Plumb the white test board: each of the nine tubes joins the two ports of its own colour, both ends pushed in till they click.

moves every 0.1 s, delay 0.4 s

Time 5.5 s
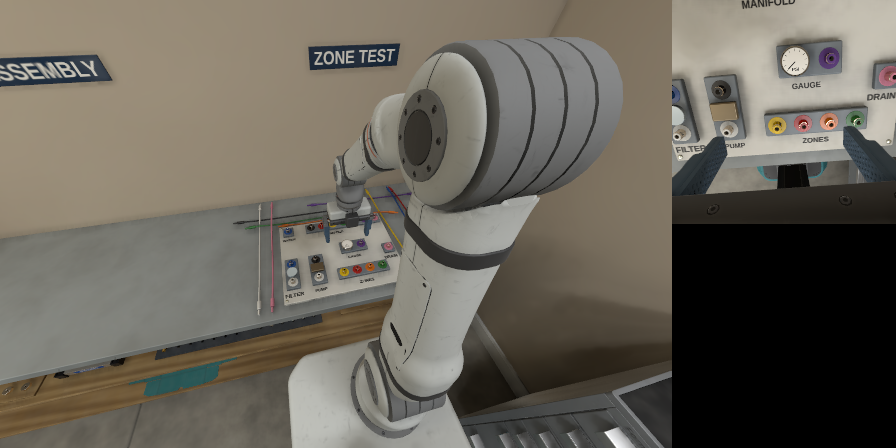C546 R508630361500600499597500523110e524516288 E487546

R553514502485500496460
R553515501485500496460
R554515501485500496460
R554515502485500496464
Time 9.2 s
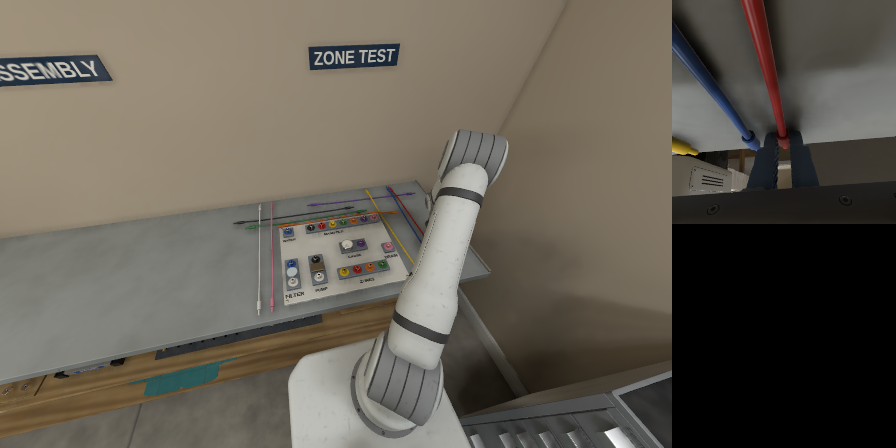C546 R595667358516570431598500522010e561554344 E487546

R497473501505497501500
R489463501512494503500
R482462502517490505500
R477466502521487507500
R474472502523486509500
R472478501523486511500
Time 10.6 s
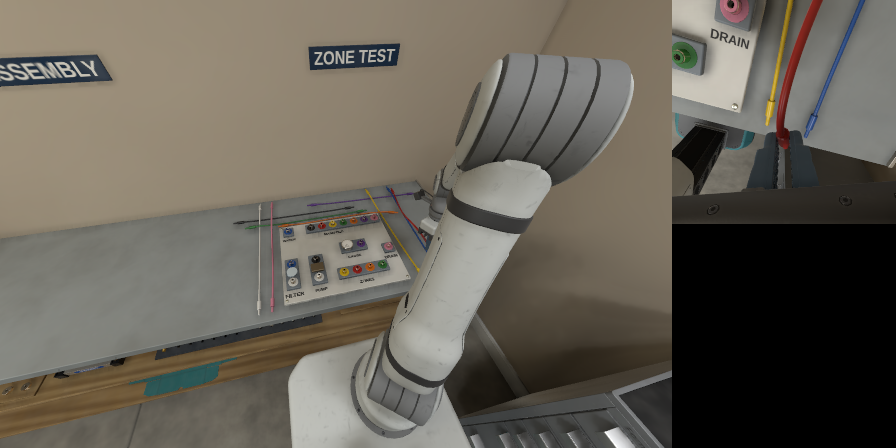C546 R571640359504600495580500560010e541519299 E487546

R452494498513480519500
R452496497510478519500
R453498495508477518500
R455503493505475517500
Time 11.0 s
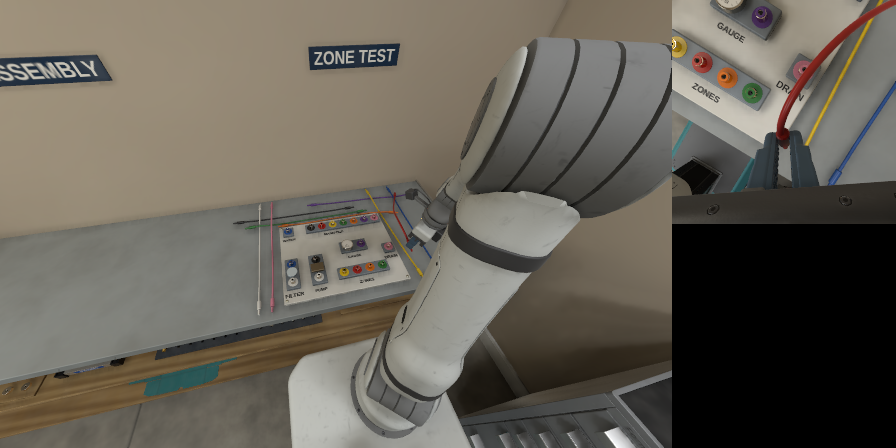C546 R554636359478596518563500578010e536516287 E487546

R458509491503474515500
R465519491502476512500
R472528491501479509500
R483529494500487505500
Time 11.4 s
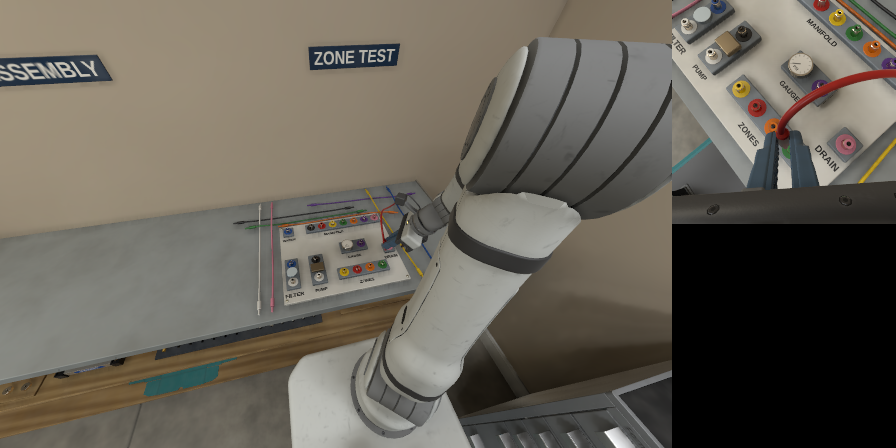C546 R534634357449583520536500593010e536516288 E487546

R493525497500494502500
R498514498
hold
R500500500
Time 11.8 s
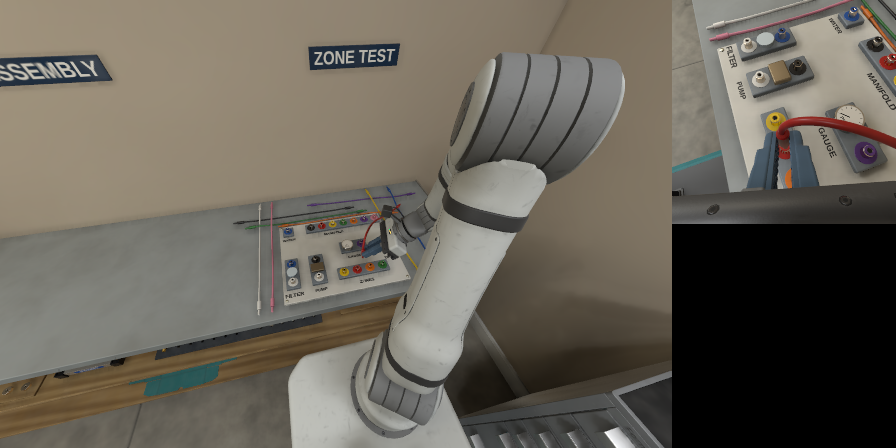C546 R519641353431572501502500600010e541521304 E487546

hold
hold
R501504502
R501507504
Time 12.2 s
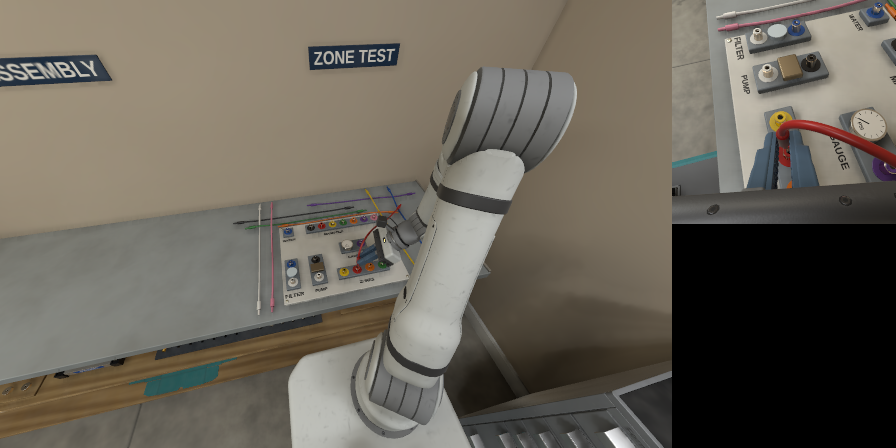C546 R517648352430571497496500600010e543524312 E487546

R501509503
R500508501
R500507500
R500507500
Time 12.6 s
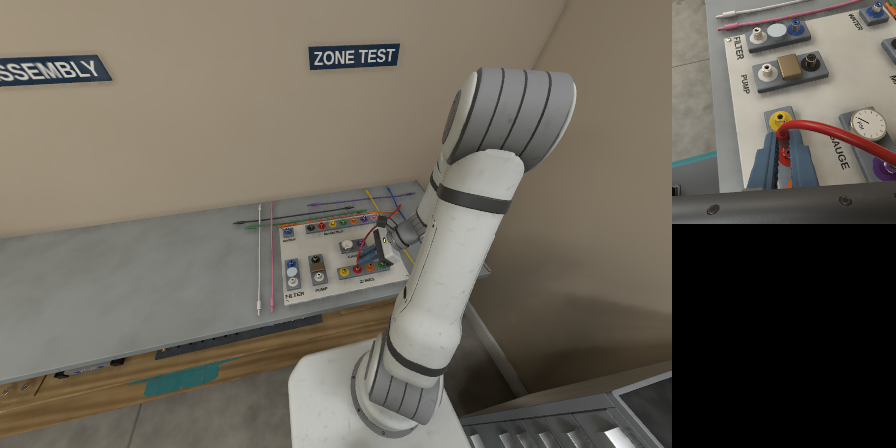C546 R517649352430571498496500600010e543525313 E487546

R500510500
R500512500500500499500
R499515500
R498516500
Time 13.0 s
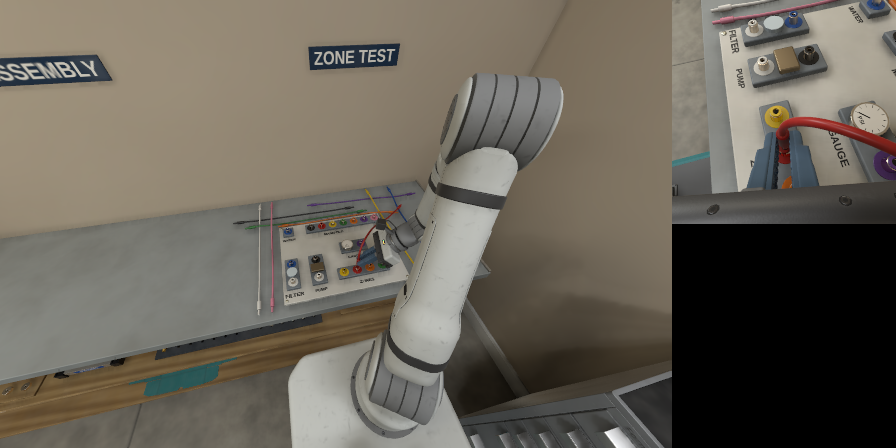C546 R517652353430571498496500600010e544527317 E487546

R498517500
R498515500499500496500
R498514500
R498513500
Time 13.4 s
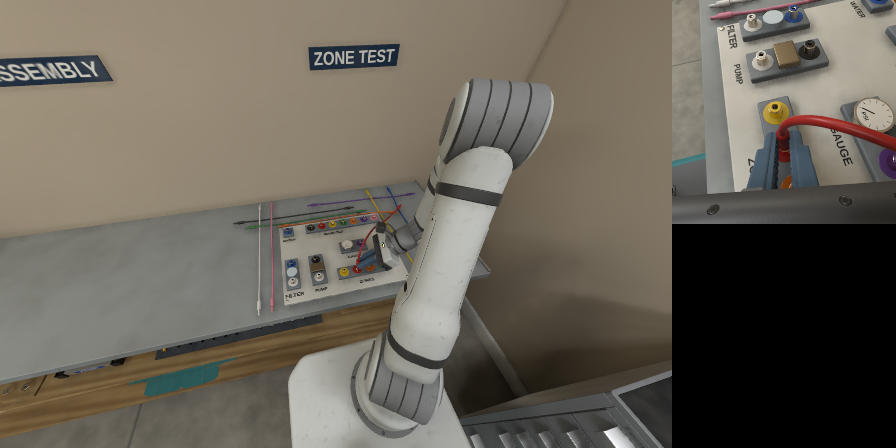C546 R517655353429570498496500600010e546529320 E487546

R499506500499499497500
R500499500
R500498500500500498500
hold
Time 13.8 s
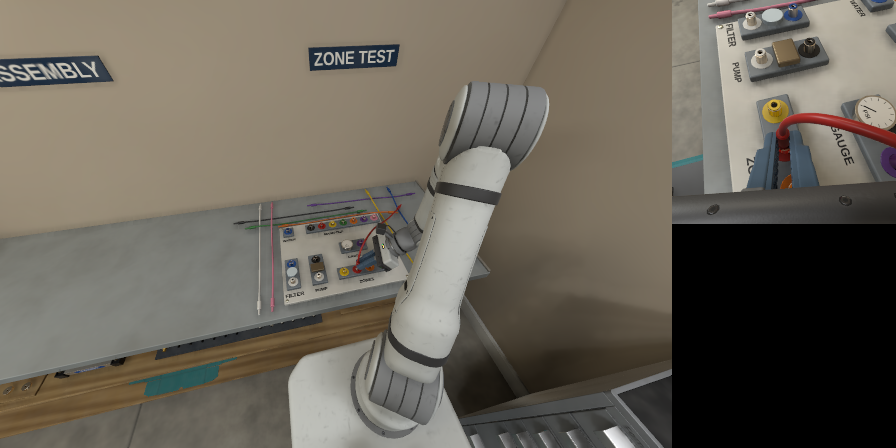C546 R517656354428570498496499600010e546530322 E487546

R501498500500500500500
hold
hold
hold
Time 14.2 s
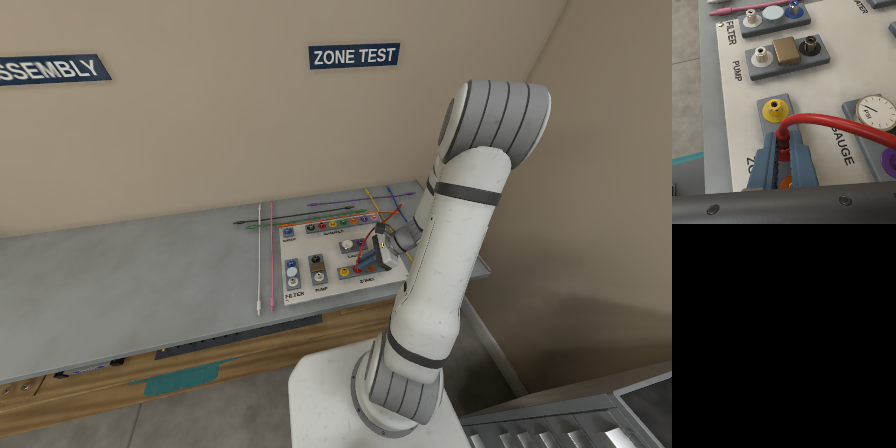C546 R517656353430571497496500600010e545529320 E487546

hold
hold
hold
hold
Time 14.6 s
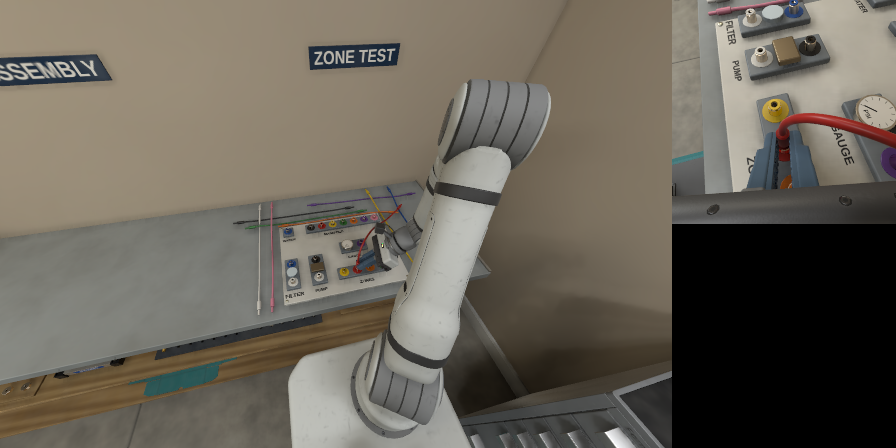C546 R517656353430571497496500600010e545529320 E487546

hold
R501498500500500500514
R500499500
hold
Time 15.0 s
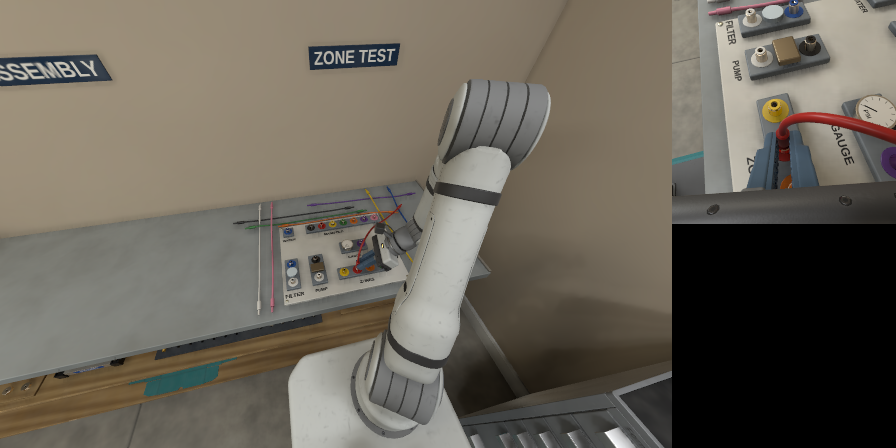C546 R517656353430572497496500600010e545529320 E487546

hold
hold
hold
hold
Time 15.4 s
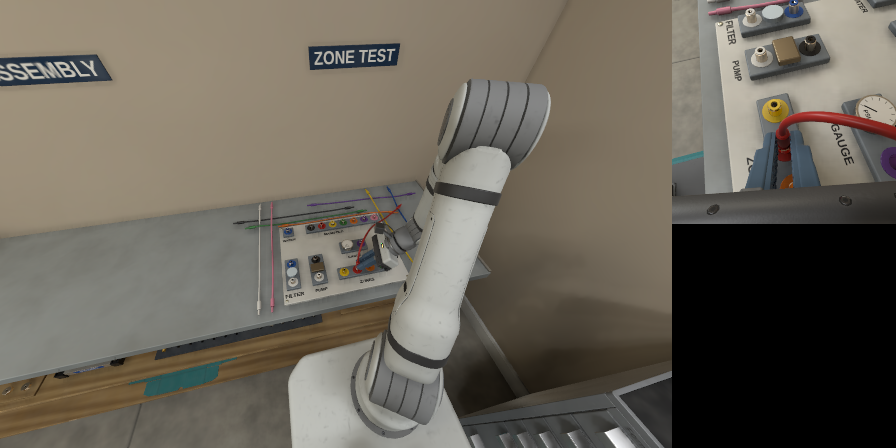C546 R517656353430572497496500600016e545529320 E487546

hold
R511491500
R522482501
R532477506502498496500
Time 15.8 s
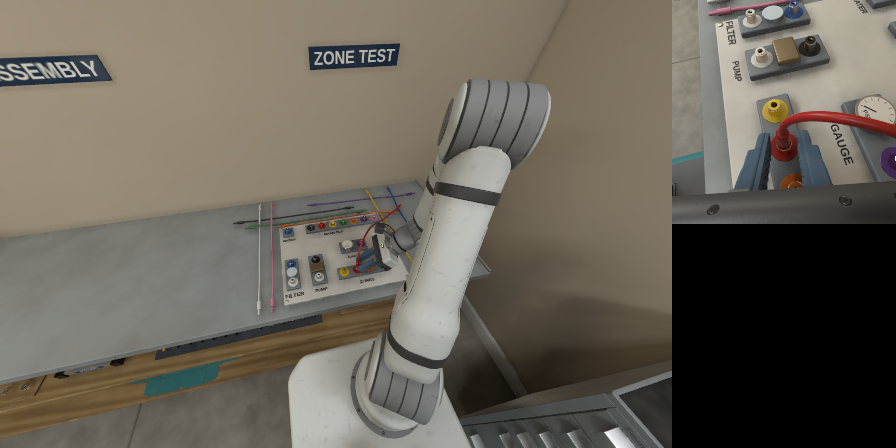C546 R517656353430572497496500600024e545529320 E487546

R535478514503496491500
R534485528506493483500
R532493540509491475500
R528498547511489471500
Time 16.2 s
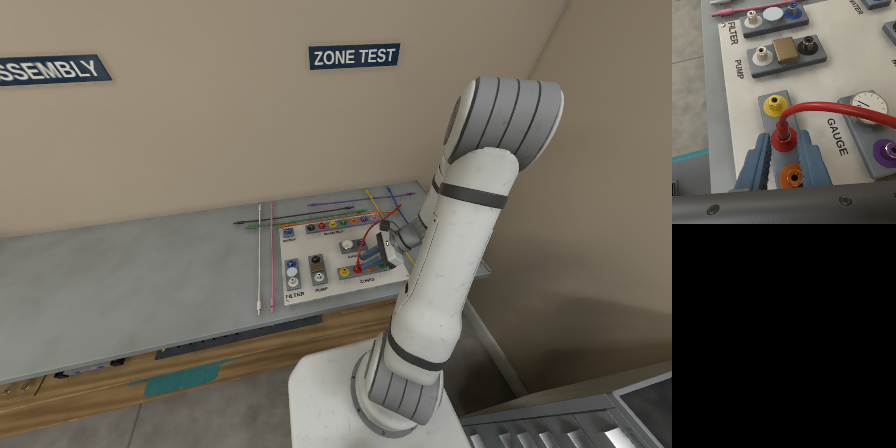C546 R521652353430571497496500600024e546527316 E487546

R525500550512488471500
R523503552512489471500
R522505554512489471500
R520505555511489472500
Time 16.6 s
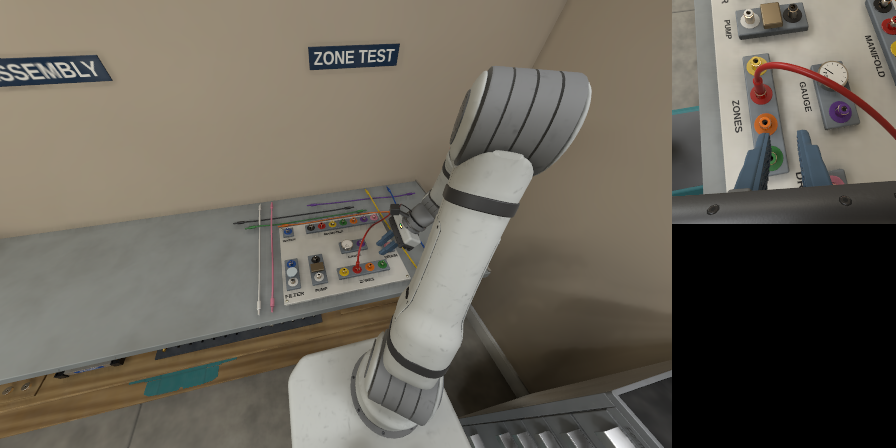C546 R536646364449586498486493599024e543524310 E487546

R519506555511490474500
R518506556511491475500
R518505556510491475500
R519505555510491475500
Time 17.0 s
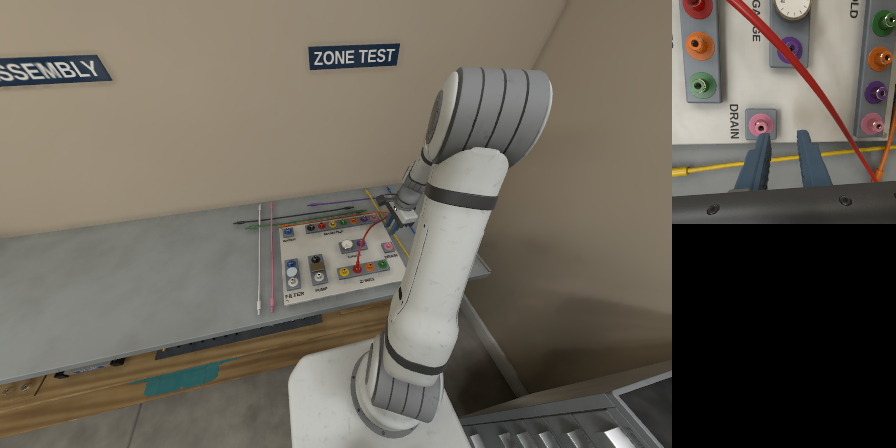C546 R546647386488599509465487593024e538525315 E487546

R519505554510491476500
R518507550509491479500
R517510543508493482500
R513515529505495488500
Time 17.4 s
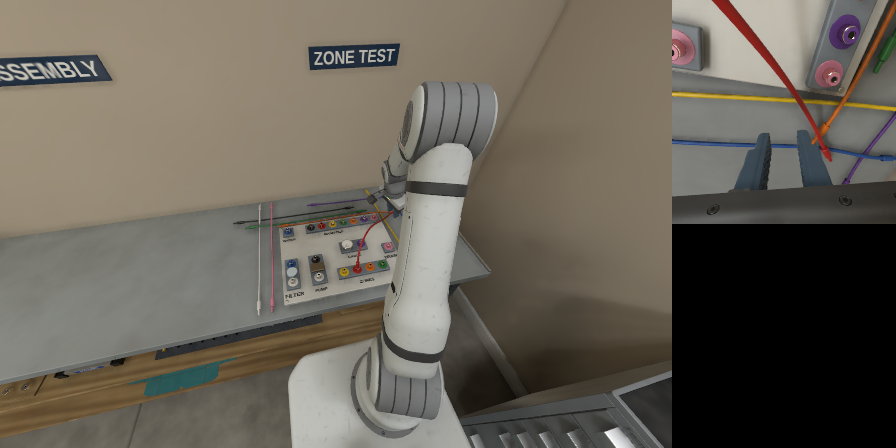C546 R554649410522595524447491584024e534531327 E487546

R508518516503497494500
R504512506
R502505501
hold
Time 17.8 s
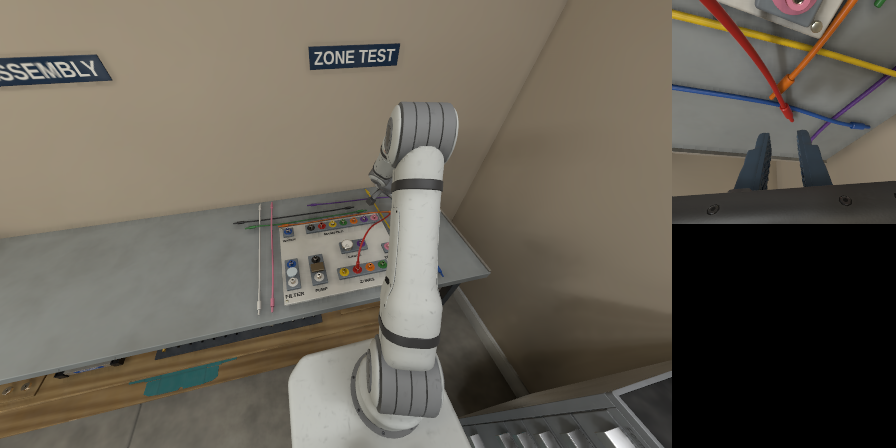C546 R562651431545580539436498576024e532541339 E487546

hold
R504507500499500500500
R508514500499501501500
R509518501499501501500
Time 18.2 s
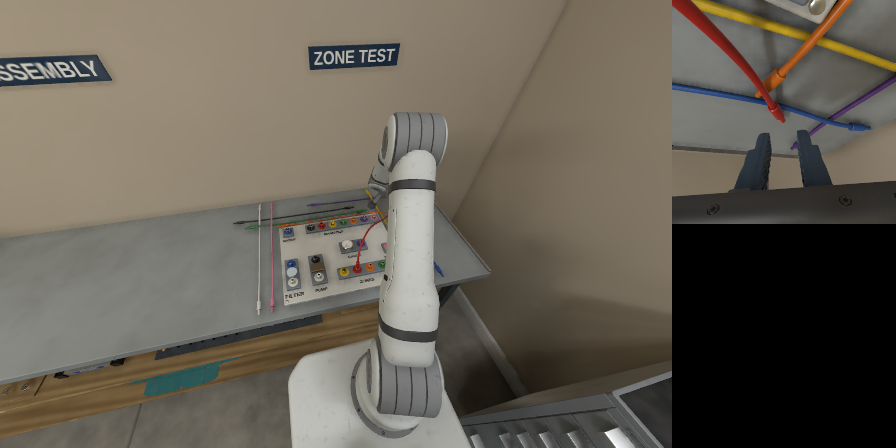C546 R564656435548577543434500575024e532546344 E487546

R507517502
R503514501
R501510500
R500505500
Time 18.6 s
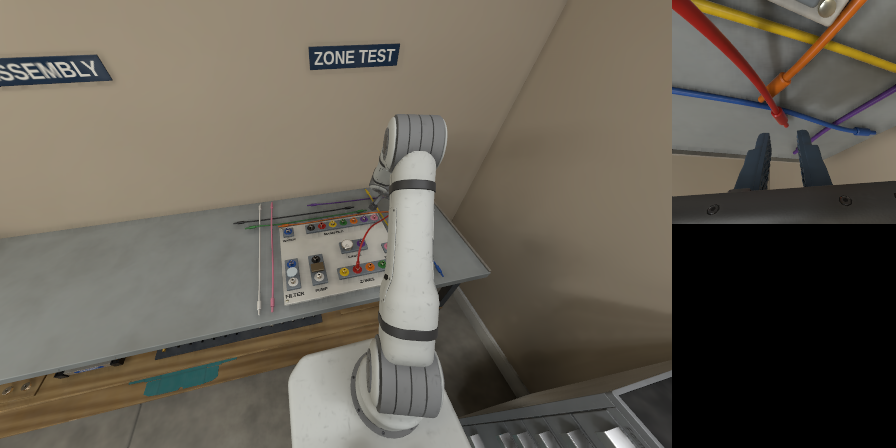C546 R566659435548577542434500575024e533547346 E487546

hold
R500500500
hold
R500500500500500500476
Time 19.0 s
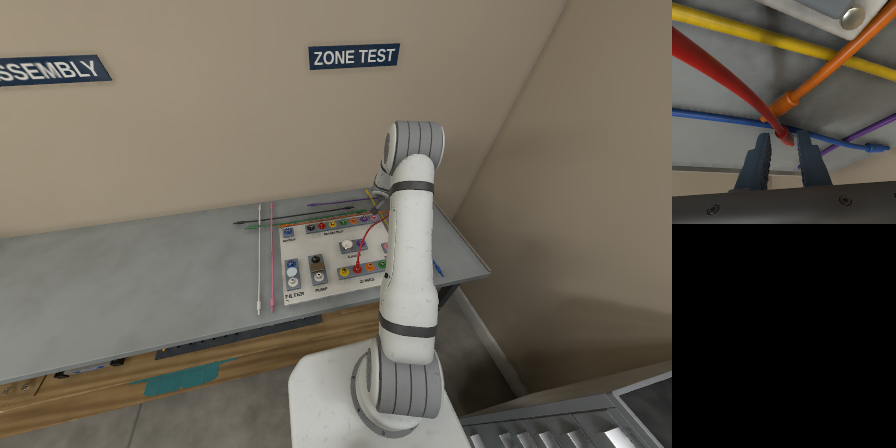C546 R568666436547578541434500575024e534551349 E487546

hold
hold
hold
hold
hold
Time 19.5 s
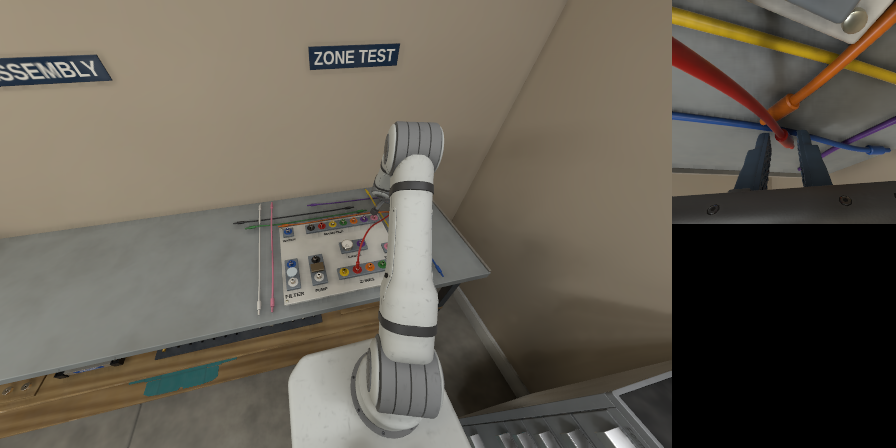C546 R568666436547578541434500575021e534551349 E487546

hold
hold
hold
R497487499499499501500
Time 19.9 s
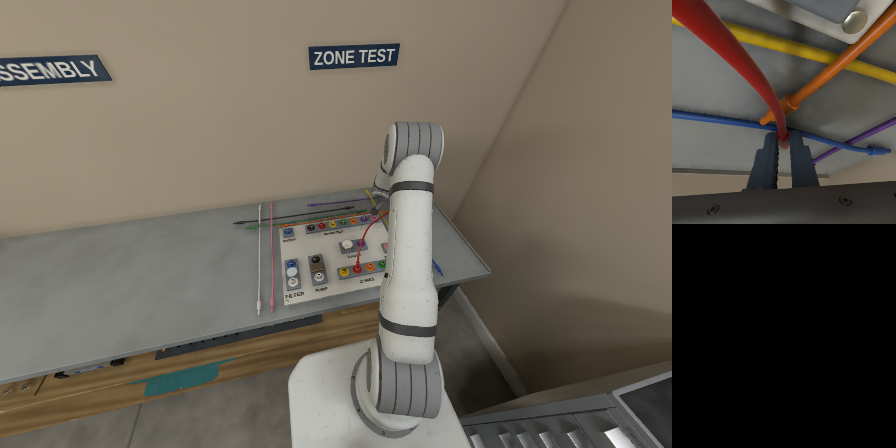C546 R568666436547578541434500575010e534551349 E487546

R493473498498499503500
R483464494496498506500
R473463491492497508500
R463467489489497511500
R455472486487496514500
R449479484484495517500
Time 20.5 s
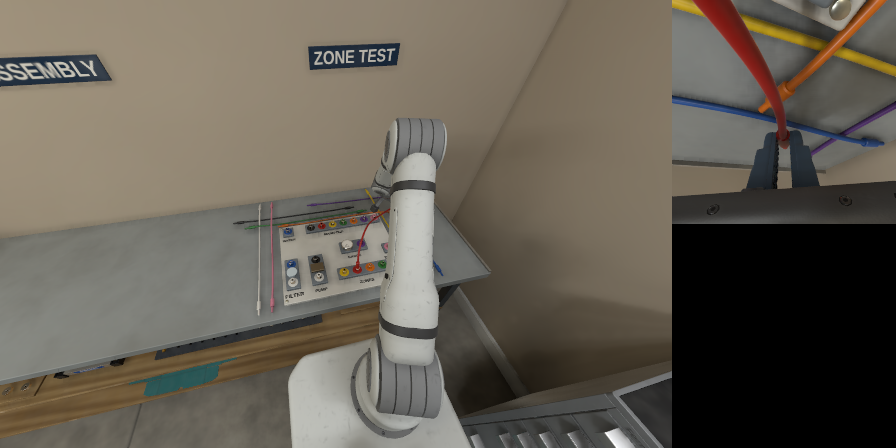C546 R566661436546579541434500575010e534548346 E487546

R446485482482495518500
R444493480480495519500
R444498478479495520500
R445502477479495520500
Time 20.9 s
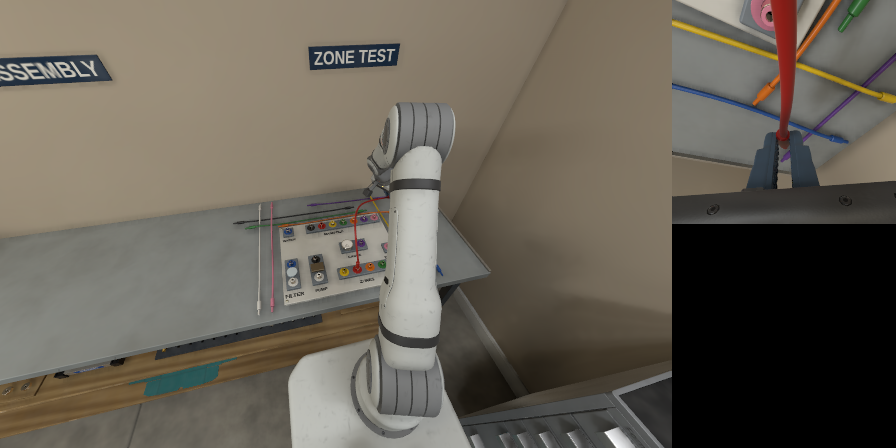C546 R552646431532590531430500572010e530539337 E487546

R446505476478496520500
R448505476477496519500
R449504476477495519500
R449499476477493518500
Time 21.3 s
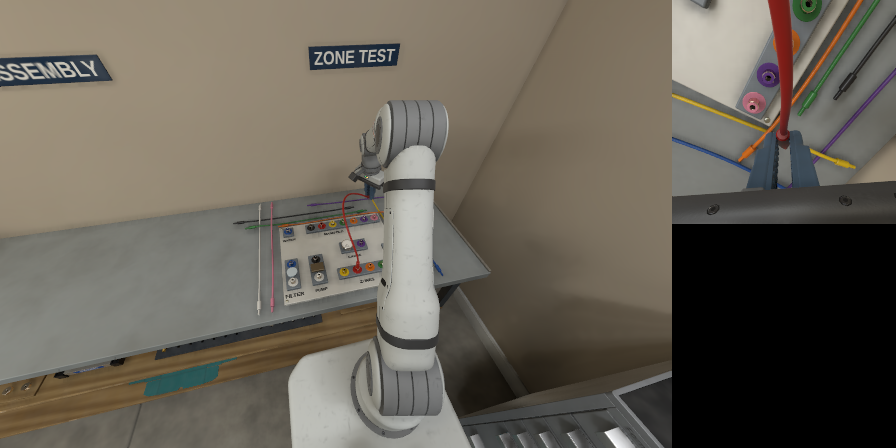C546 R529642423505600505425500566010e527539338 E487546

R450495476477492516500
R454498478479492514500
R461505482482492512500
R475514489488495507500
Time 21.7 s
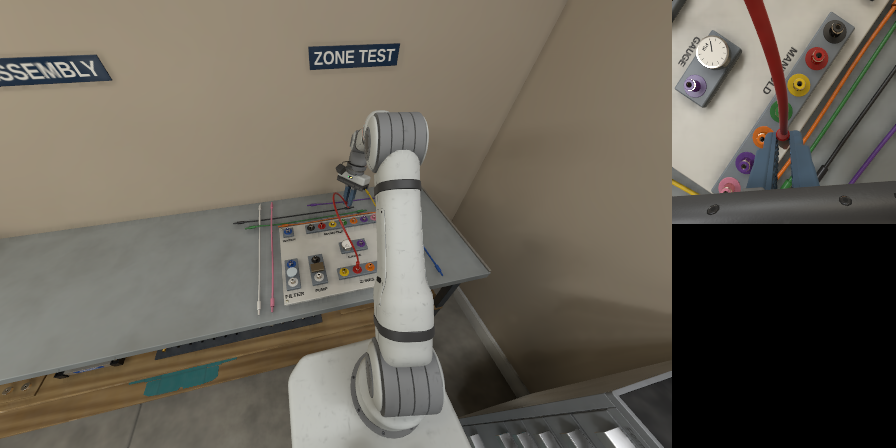C546 R506644413478594473421499561010e524547345 E487546

R489519495494498503500
R497513497498499501500
hold
hold
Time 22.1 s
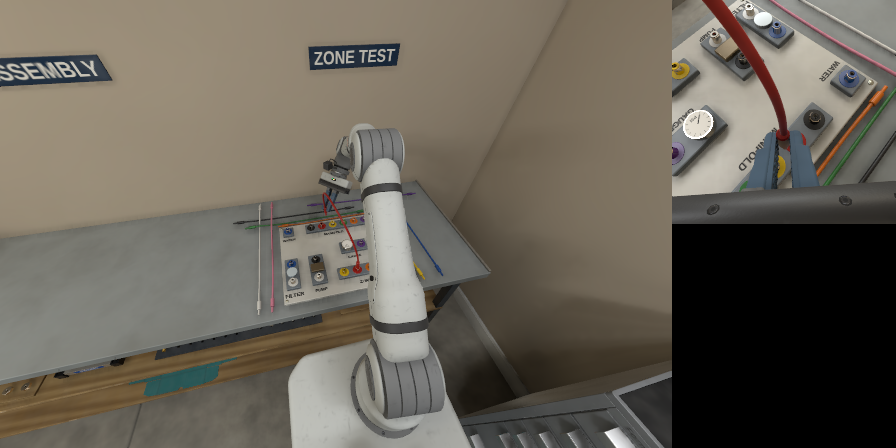C546 R487643404466576444414499551010e517558353 E487546

hold
R501504503
R502508505
R502510504
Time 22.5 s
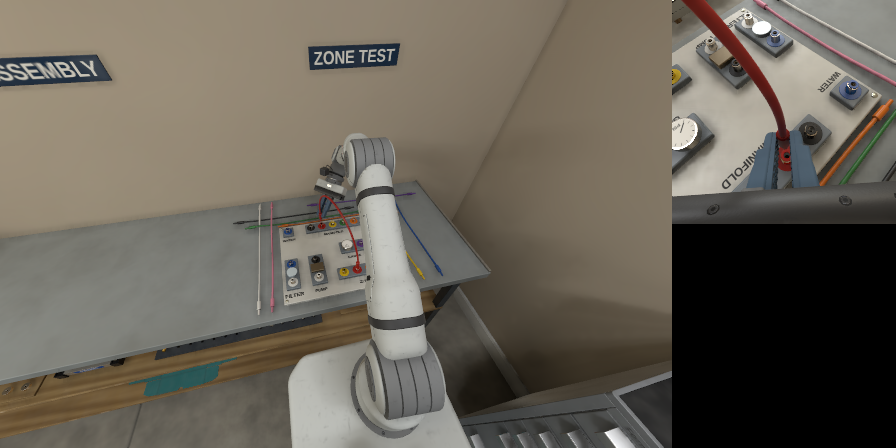C546 R484648402465572440413499549010e516562356 E487546

R501508501
R500507499
R500508499
R500510500
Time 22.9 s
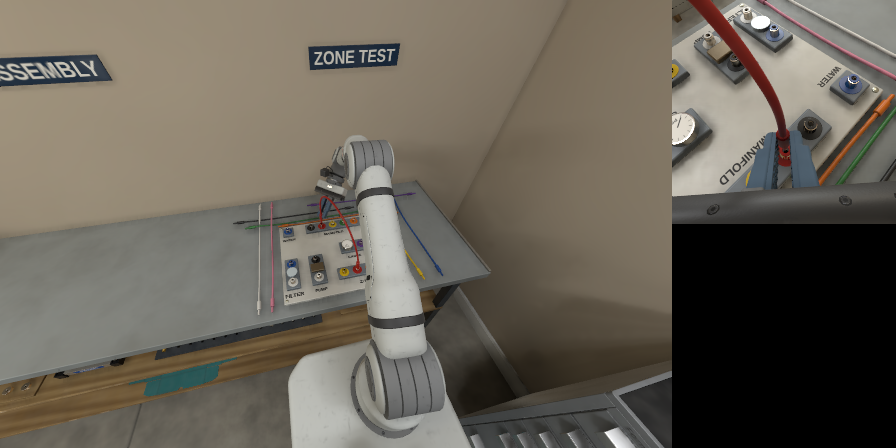C546 R484650403465572440413499549010e516564357 E487546

R500512500
R500516499501500499500
R500516498
R499517498
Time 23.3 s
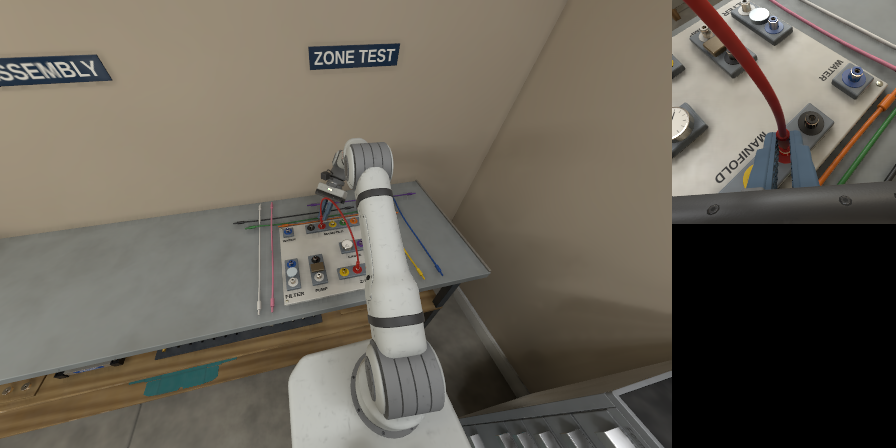C546 R485654404465572440413499549010e516566358 E487546

R499515498501500498500
R499515498
R499513498
R500507499501500499500
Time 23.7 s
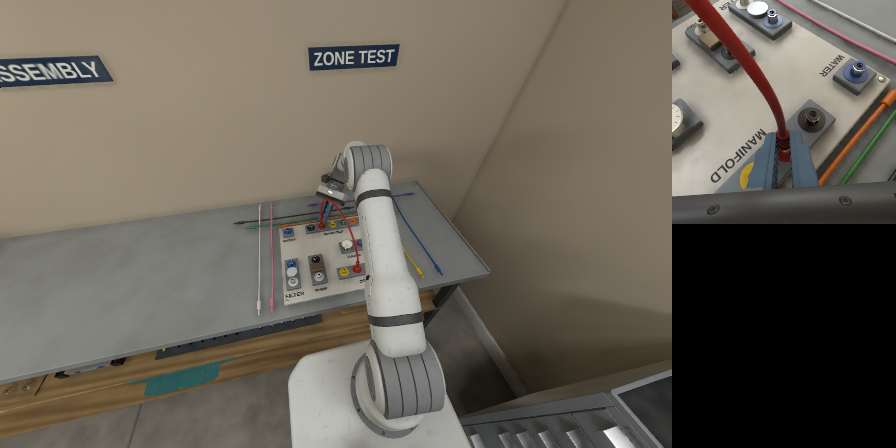C546 R484657404464572440413499550010e516568360 E487546

R500500500500500499500
R500499500
hold
hold
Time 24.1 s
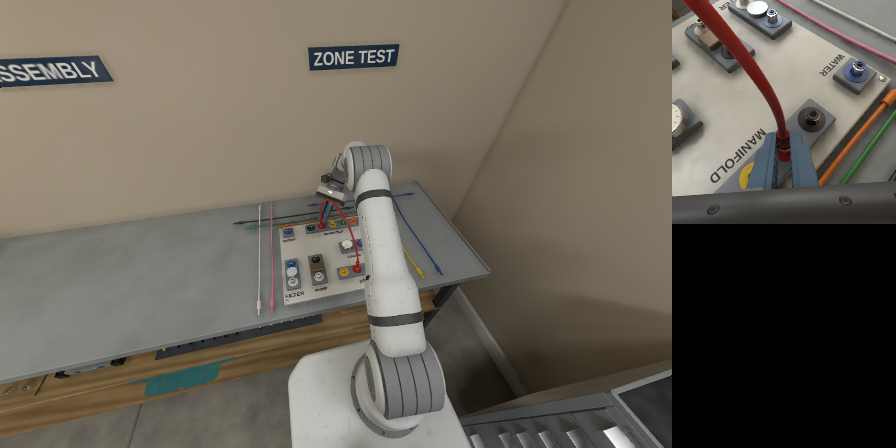C546 R484657404464572440413499550010e515568360 E487546

hold
R500498500
hold
hold
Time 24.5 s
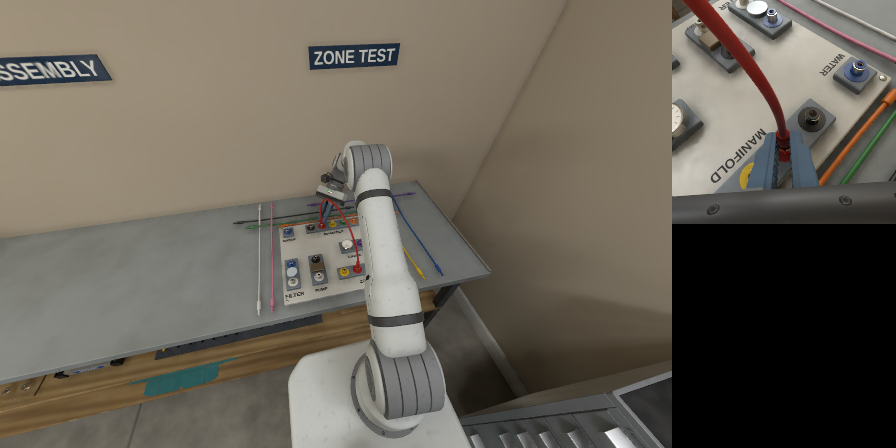C546 R485656404465572440413500550010e516567359 E487546

R501498500500500501514
hold
hold
R500500500
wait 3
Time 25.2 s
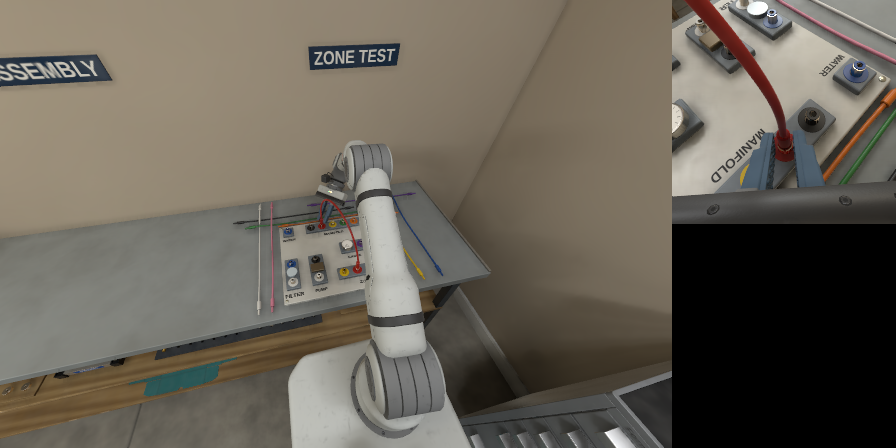C546 R485656404465572440413499550021e516567359 E487546

hold
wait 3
R500501499
hold
hold
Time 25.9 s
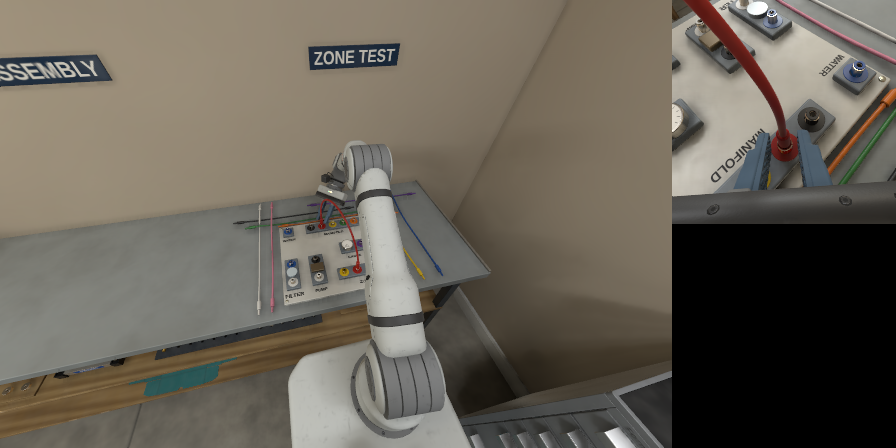C546 R485656404465572440413499550024e516567359 E487546

hold
R506491509500500500497
R512482518500500499500
R520478525502503495500
R525479526505506490500
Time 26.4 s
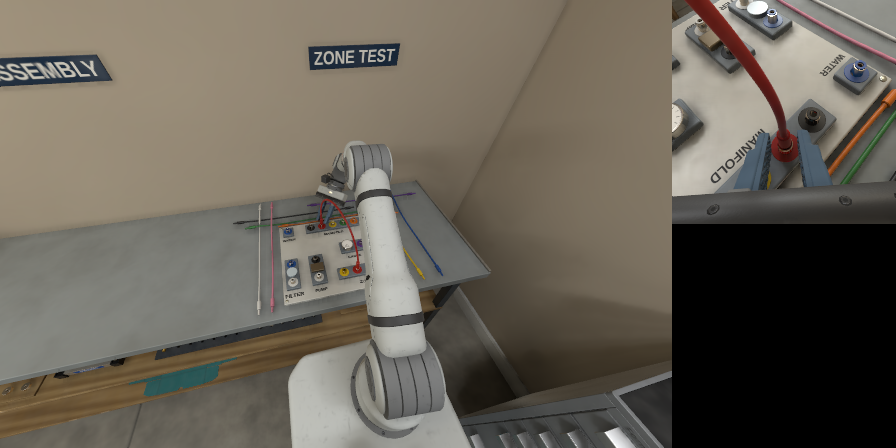C546 R485657403465572440413499550024e516567359 E487546

R531486522509510483500
R534496515512514477500
R536502511513516475500
R538504510514516474500
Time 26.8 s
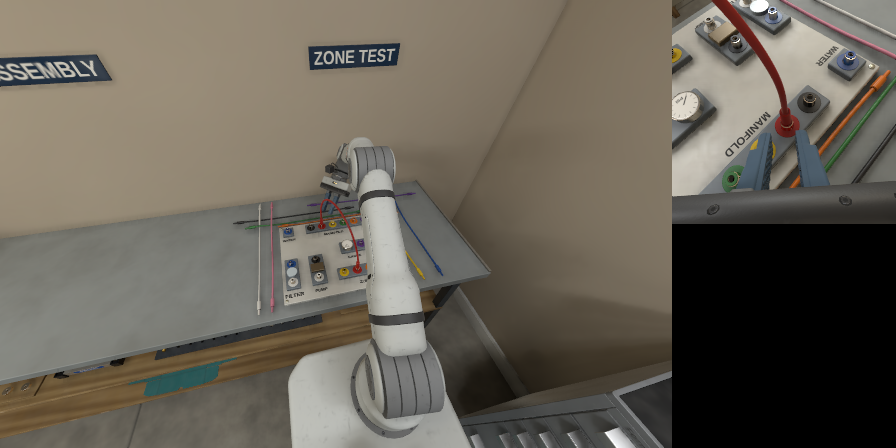C546 R491650412467575442415502552021e518569360 E487546

R542507512514516474500
R546507512514516474500
R551507513513516474500
R552506513513515474500
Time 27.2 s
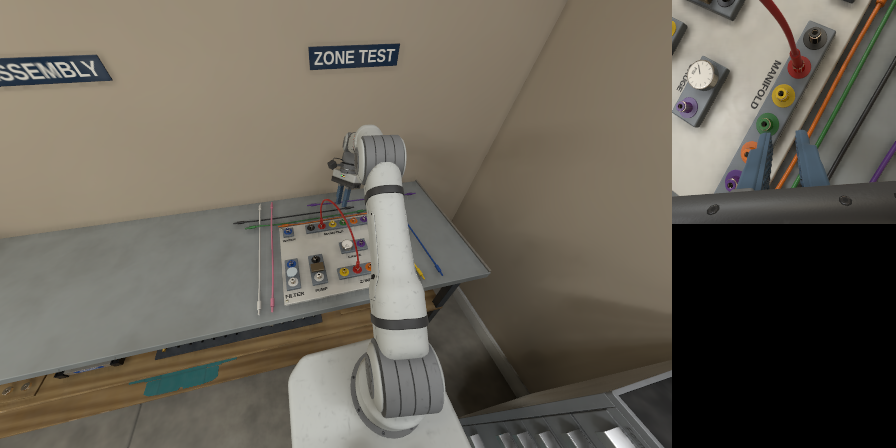C546 R503648418481589459428516567021e521561356 E487546

R548504512513515473500
R543501510513516473500
R536499508514516473500
R531500506514516473500
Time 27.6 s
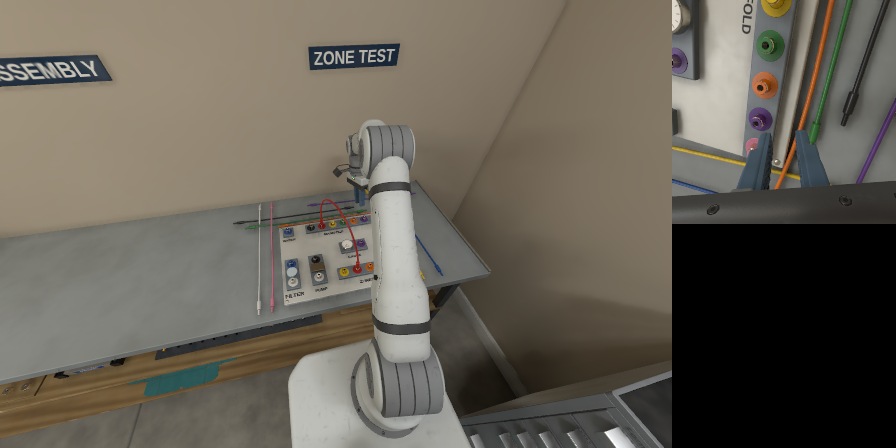C546 R526651424514597481458523588021e522554351 E487546

R527502504513515475500
R524506503511513478500
R519511501507509484500
R513514500505506490500
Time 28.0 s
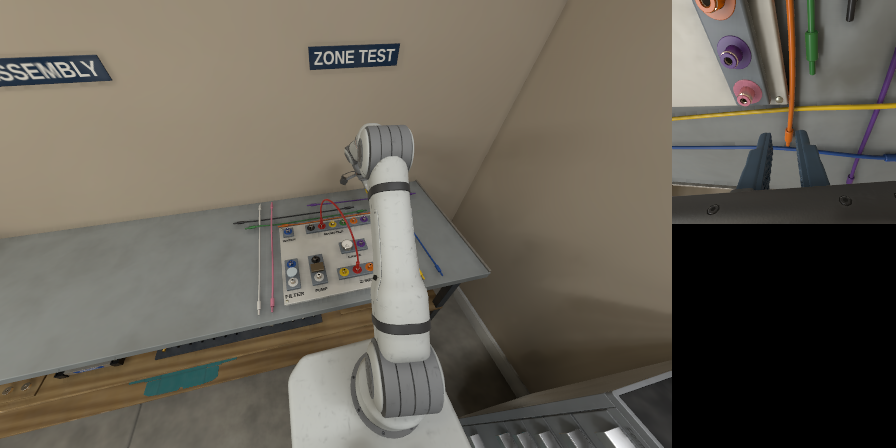C546 R543651428547588493487515598021e522554351 E487546

R507510500503503495500
hold
hold
hold
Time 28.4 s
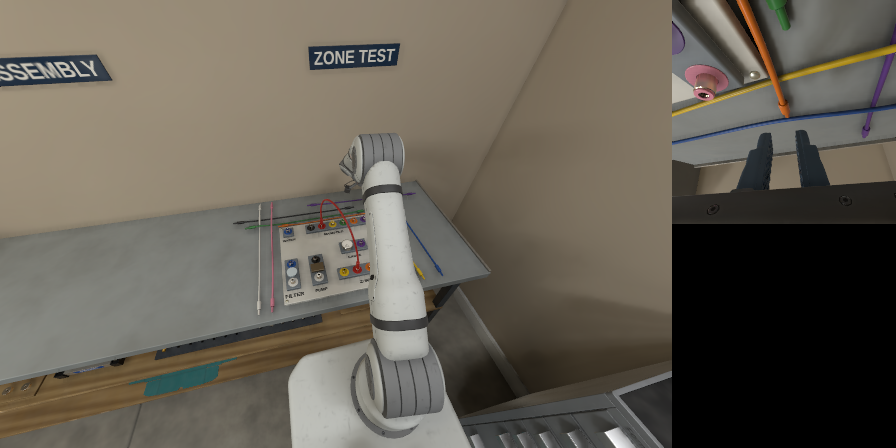C546 R552655429568573495506502600021e520559355 E487546

R506506499500503504500
R513513498501505508500
R516519498501505508500
R512520499501504506500
R507517499500502504500
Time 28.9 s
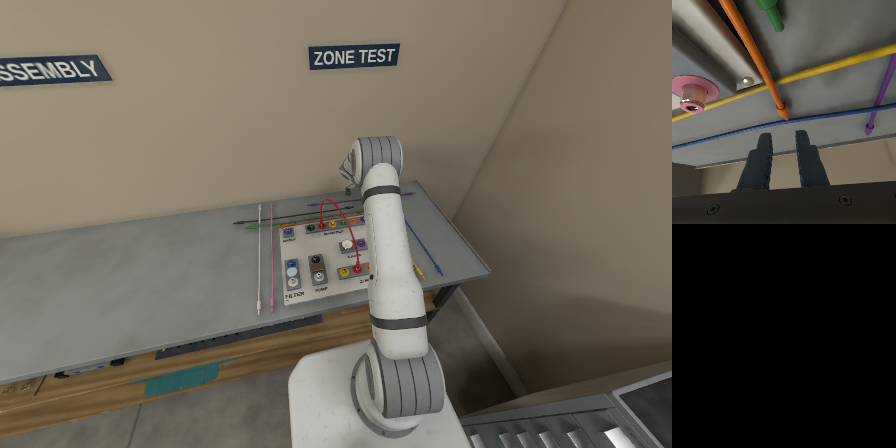C546 R554656429570571495508500600021e519561356 E487546

R503512500500501502500
R501506499
hold
hold
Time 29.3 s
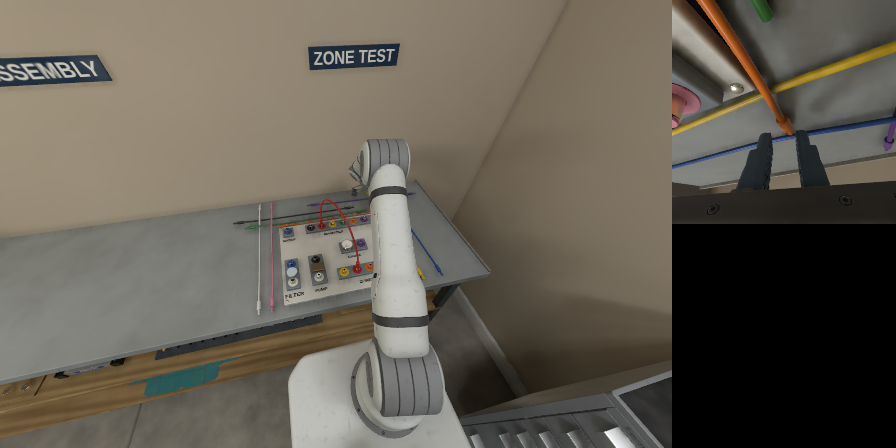C546 R559664429562578491515500599021e525564358 E487546

hold
R500500500
R500500500500500500479
hold
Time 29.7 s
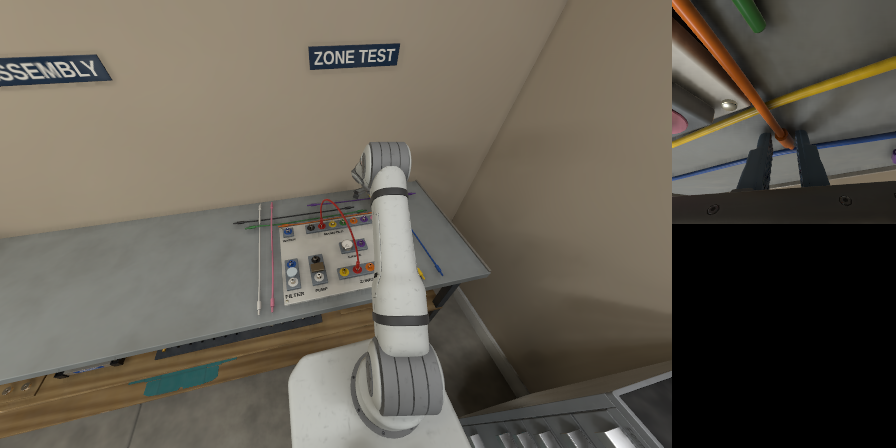C546 R560667428561579490516500599021e525566359 E487546

hold
hold
hold
hold
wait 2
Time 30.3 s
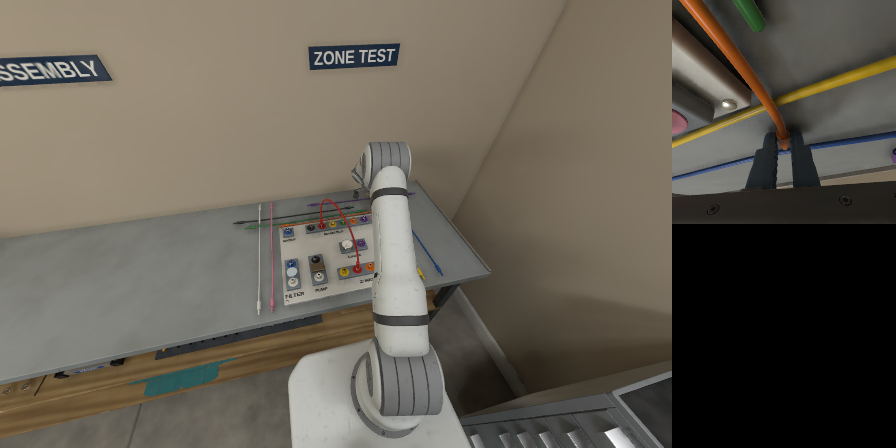C546 R560667429561579490515500599011e525566359 E487546

R495487503500498502500
R488475506501496505500
R474471513502492511500
R460477519501487517500
R450484523500484522500
R446489523500483525500
